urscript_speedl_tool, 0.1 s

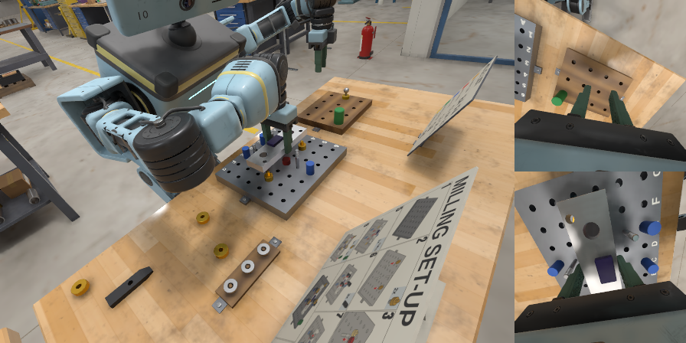R -4 420 586, 1 100 0, -75 0 67, 58. L 170 341 905, -1 100 1, 49 0 87, 34. Base. Camera 508, -10 65 75, 99 15 0

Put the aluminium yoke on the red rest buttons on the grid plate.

speedl(in_tool([0.004, -0.004, 0.016, 0.00, 0.00, 0.00]), a=5) # right
rq_move(147) # right
speedl(in_tool([0.000, 0.000, 0.000, 0.00, 0.00, 0.00]), a=5) # left
rq_move(176) # left
set_base([0.000, 0.000, 0.00])
